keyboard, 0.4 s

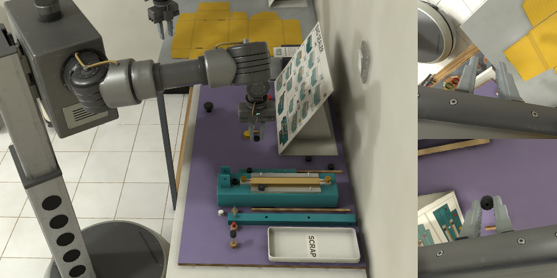R 93 1074 1257, 0 100 0, -100 0 -1, 19. L -220 988 1785, 0 100 0, 82 0 58, 28. Base. Camera 1973, -4 65 76, 100 6 0

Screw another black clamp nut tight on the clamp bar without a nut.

R> d4 r20 s101 q34 x19
